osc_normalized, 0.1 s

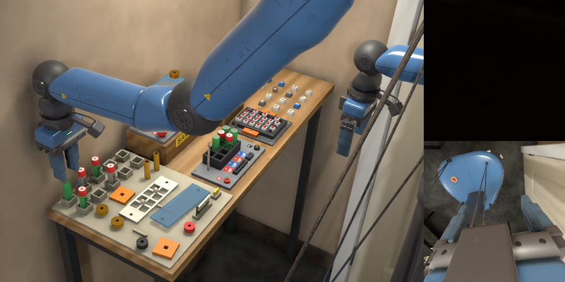R 151 -216 98, 0 0 -100, 0 -100 0, 94. L 598 281 108, 0 0 -100, 7 -100 0, 29. Base. Camera -169 864 876, 45 -67 -60, -82 -58 3

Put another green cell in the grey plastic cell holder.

[0.000, 0.000, 0.000, 0.000, 0.000, 0.000, -1.00, -0.010, 0.002, -0.036, 0.000, 0.000, 0.000, 0.38, 0.000, 0.000, 0.000]
